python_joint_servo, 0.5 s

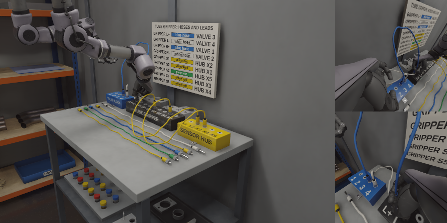R joints 6 -8 73 34 -63 -18, 428 -62 958, -32 49 -81, 93 35 -15, 0, tips 9 45 108, 20 35 100, 5 46 64, -12 44 56, -28 41 50. L joints 0 8 103 49 -81 -3, 414 162 1087, -33 -53 -78, -92 36 14, 14, tips 16 -26 108, 23 -67 110, 5 -44 75, -11 -40 66, -27 -38 60. Torso joints 766. Base. Camera -273 -1145 1309, 61 72 -32, 76 -65 1
right.servo_j([0.107, -0.137, 1.275, 0.586, -1.092, -0.321])
right.gripper.move(0.000)
right.move_thumb(0.009, 0.045, 0.108)
right.move_index(0.020, 0.035, 0.100)
right.move_middle(0.005, 0.046, 0.064)
right.move_ring(-0.012, 0.044, 0.056)
right.move_little(-0.028, 0.041, 0.050)
left.servo_j([-0.002, 0.146, 1.791, 0.849, -1.417, -0.049])
left.gripper.move(0.014)
left.move_thumb(0.016, -0.026, 0.108)
left.move_index(0.023, -0.067, 0.110)
left.move_middle(0.005, -0.044, 0.075)
left.move_ring(-0.011, -0.040, 0.066)
left.move_little(-0.027, -0.038, 0.060)
torso.move(0.766)
base.move(0.000, 0.000, 0.000)

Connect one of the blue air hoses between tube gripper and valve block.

right.servo_j([0.107, -0.141, 1.276, 0.572, -1.106, -0.314])
right.move_thumb(0.022, 0.073, 0.086)
right.move_index(0.019, 0.025, 0.089)
right.move_middle(0.005, 0.045, 0.063)
right.move_ring(-0.012, 0.043, 0.056)
right.move_little(-0.028, 0.040, 0.051)
left.servo_j([0.000, 0.145, 1.790, 0.848, -1.418, -0.049])
left.move_thumb(0.017, -0.025, 0.108)
left.move_index(0.023, -0.066, 0.109)
left.move_middle(0.005, -0.044, 0.074)
left.move_ring(-0.012, -0.040, 0.066)
left.move_little(-0.027, -0.037, 0.060)
